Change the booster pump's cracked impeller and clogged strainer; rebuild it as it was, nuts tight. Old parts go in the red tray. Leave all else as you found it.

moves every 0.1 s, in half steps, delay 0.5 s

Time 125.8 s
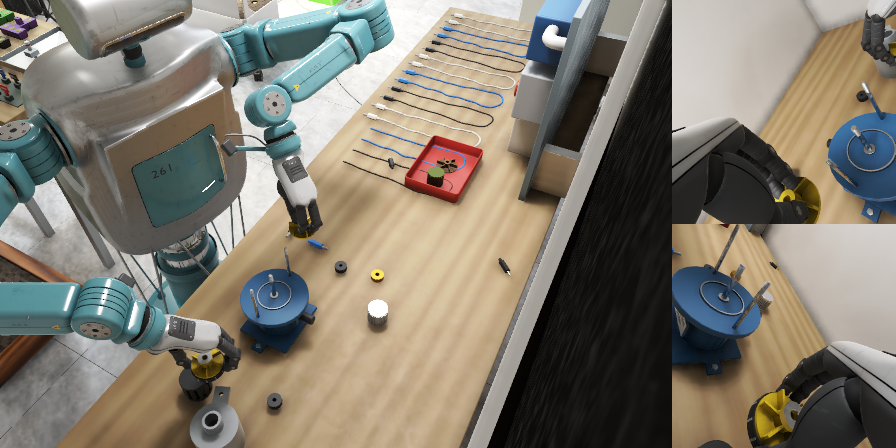C548 R435705357500600500600500508050t515514624i521578625m504579626e340652357 L472685414499600501439499580011t516467624i520443625m504440625e505626489

L499516498
hold
hold
L501506502
L501510502
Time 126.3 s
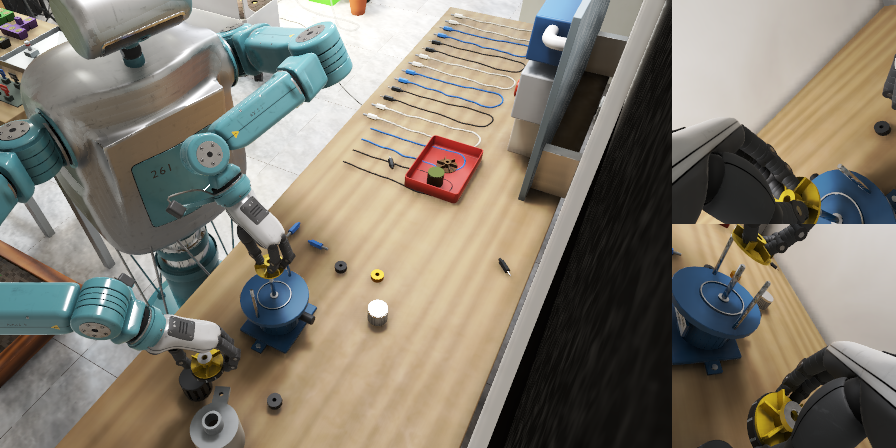C548 R435705357500600500600500508050t515514624i521578625m504579626e340652357 L459687394500600501414499551011t516467624i520443625m504440625e485626461

L501514502
L500514500
L500516500
L500514500
L500510500
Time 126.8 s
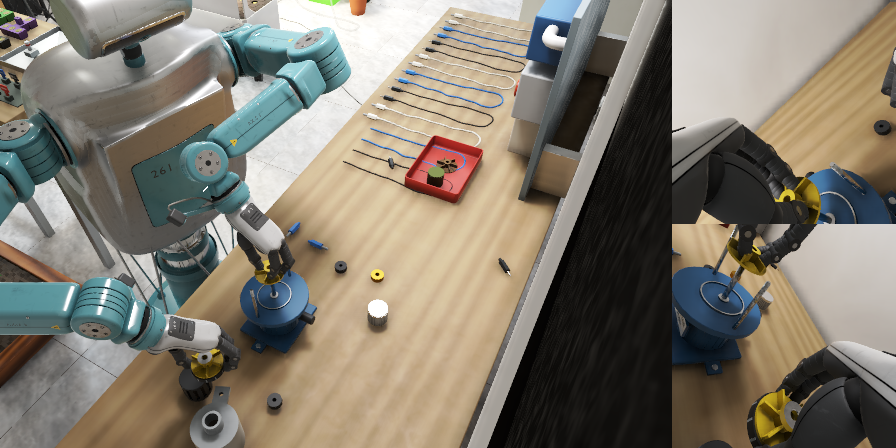C548 R435705357500600500600500508050t515514624i521578625m504579626e340652357 L459690394500600500413500549011t516467624i520443625m504440625e485627460

hold
hold
hold
L500514500
L500528500
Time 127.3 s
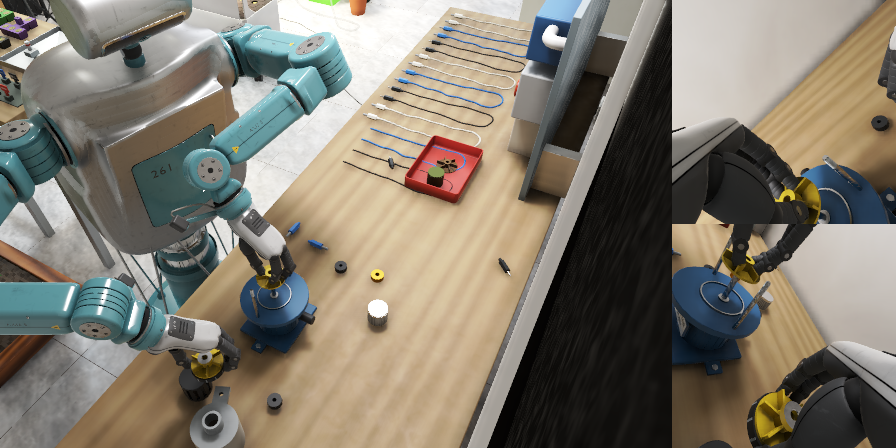C548 R435705357500600500600500508050t515514624i521578625m504579626e340652357 L459694394500600500413500549011t516467624i520443625m504440625e485629460

L500538500
L500538500
L501538502
L500536500t500488497e498516494
L500528500e496510493
L500518500
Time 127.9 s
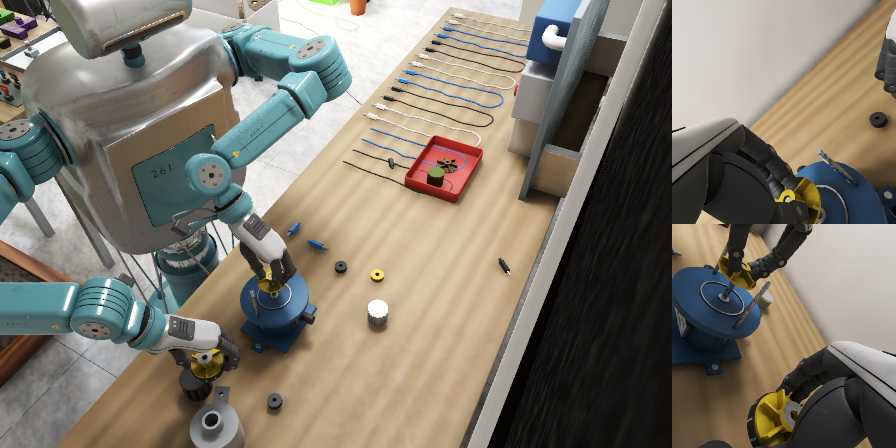C548 R435705357500600500600500508050t515514624i521578625m504579626e340652357 L459697394500600500413500549011t516467624i520443625m504440625e485631459

L500508500
L500504500
hold
hold
L501502502500498500500t500494498i500504499m500502499
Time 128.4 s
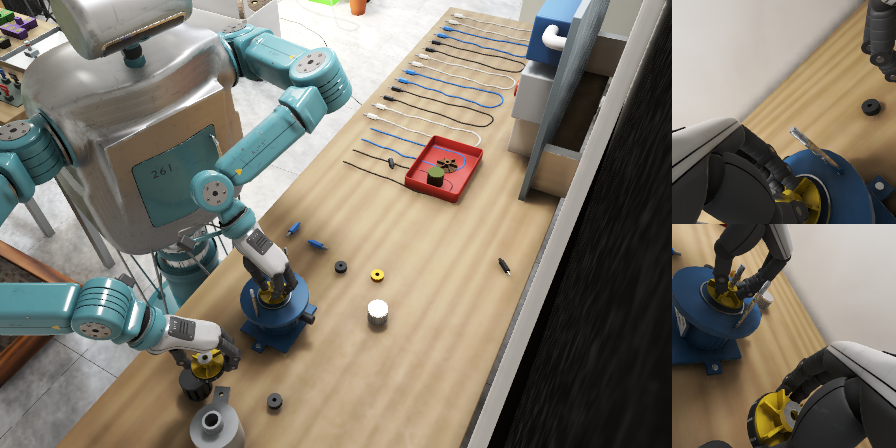C548 R435705357500600500600500508050t515514624i521578625m504579626e340652357 L459706394500600500413500549011t515468624i520443625m504440625e485636458

Lt501500500i500500501m500501500
Lt500501500i500499500m500499500
Lt500501500i500498499m500498500
L500502500t500502500i500497499m500497500
R500496500 L500496500t500503500i500497500m500497500
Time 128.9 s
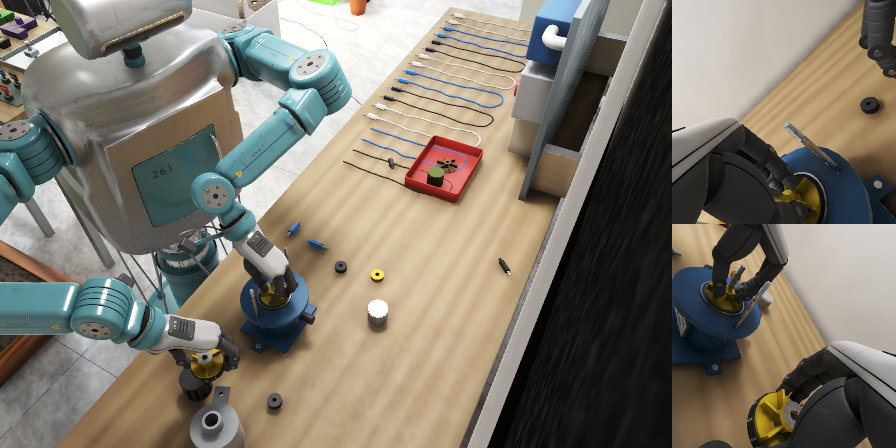C548 R435705357500600500600500508050t515514624i521578625m504579626e340652357 L459707394500600500413500549011t515468624i520443625m504440625e485637457

R501482502 L500472500t499506500i500492500m500495500
R502468503500504500500 L500442500t499506500i500492500
R507462510500506500500 L500416500t500502500i500495500
R512462518500508500500 L504406502t500501500i500497500m500498500e500448519
R516466525500510500500e508494497 L526422514500502500500t500501500i500497500m500497500e517452534
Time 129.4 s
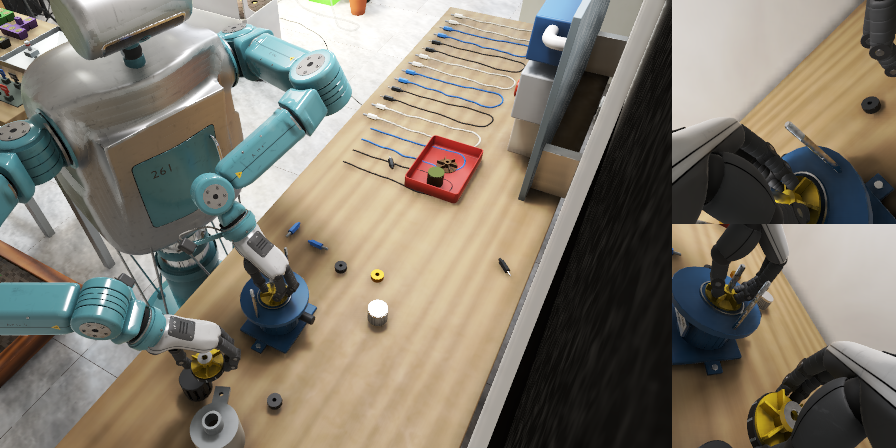C548 R435705357500600500600500508050t515514624i521578625m504579626e340652357 L459707394500600500413500549016t516470624i521440625m504437625e485637457

R520466530500514500500t500517498i500490499e518478498 L553450530500506500500
R531462547500520500500e532466498 L580484546500510500500
R542452564500528500500 L598514555500512500500
R550456580501536502500 L599546557502514499500
R559460590500542500500 L592568552502514499500
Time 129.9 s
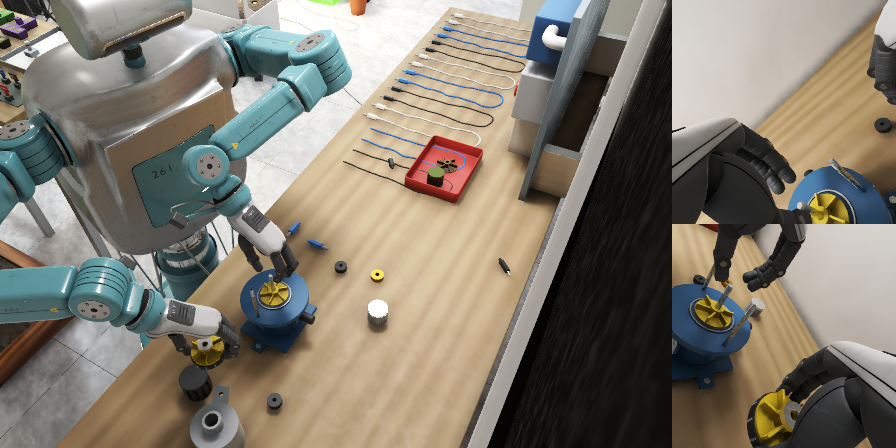C548 R437697360500600500600500503050t515514624i521578625m504579626e341649357 L460689394500600500413500549028t515475624i521432625m504432625e485629460

R563474597500542500500 L585578550500516500500e553546578
R562490595500540500500 L585582550500516500500e545542580
R549512578502532499500 L585582550500514500500
R533528555502522499500 L581582547500514500500
R519534528502512499500 L573574543500512500500
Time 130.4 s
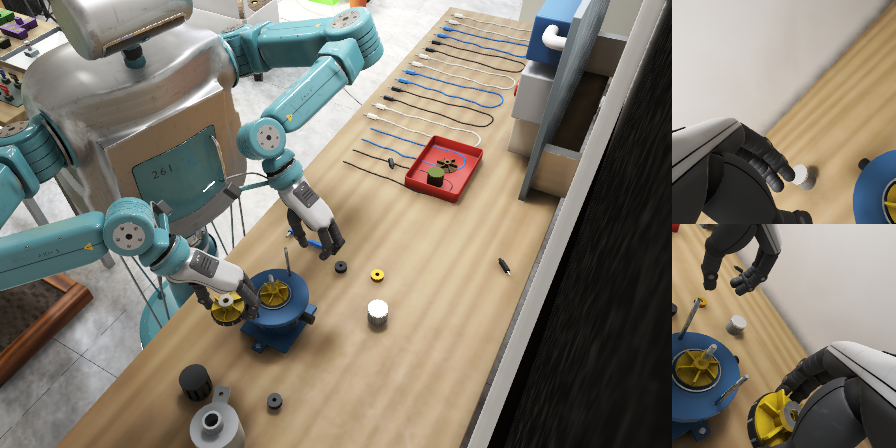C548 R447687375500600500598500479050t514514624i521578625m504579626e351642356 L482691407500600500418500557031t515476624i521430625m504430625e500628479

R508528512500506500500 L565564537500508500500
R501516502500504500500 L548544526500506500500
L530528516e503510519
L513512508
L504504502
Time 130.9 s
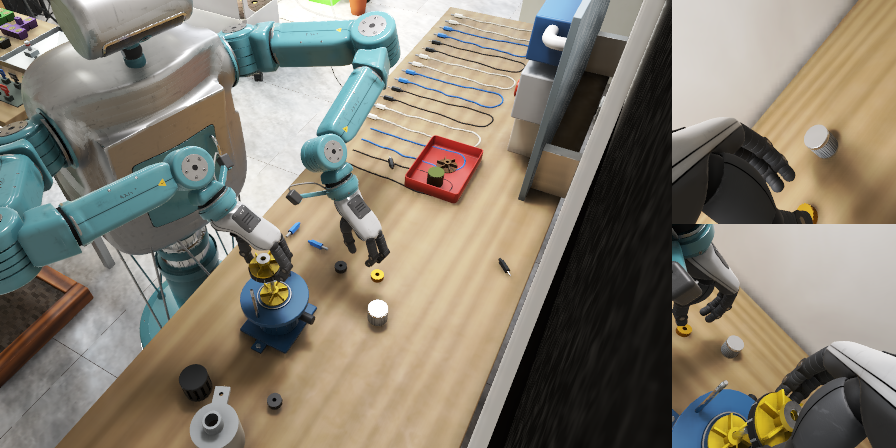C548 R459688395500600500588500453050t514514624i521578625m504579626e378636361 L504713419500600500427500568031t515476624i521430625m504430625e512640499

hold
hold
Rt502517498m500494499
R500502500 L496504493
R501508502 L489514483
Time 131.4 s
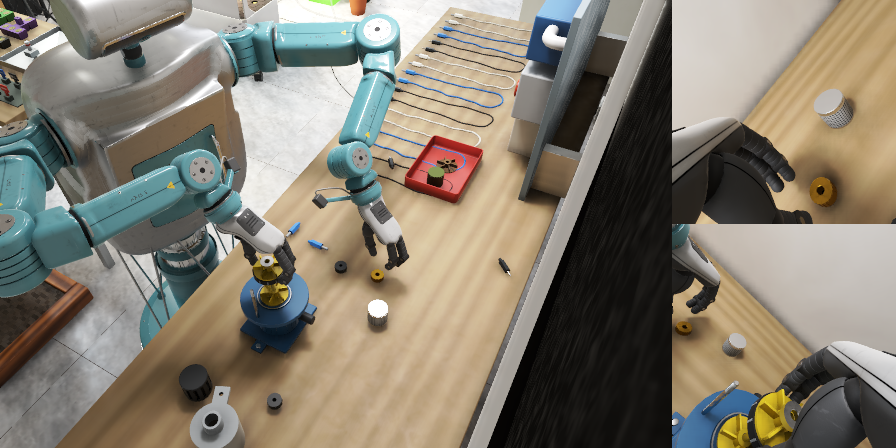C548 R460691396500600500587500451050t514514624i521578625m504579626e381638362 L513721425500600500429500571031t515476624i521430625m504430625e514646508

R501514502 L486524478
R501516502 L487532480
R500516500 L491532487t500495500i500503500m501505500
R498516501e499502498 L497524495
R500512500 L499516498t500495500i500503500m500505500
L500508500499498498500t500496500i500503500m500505500
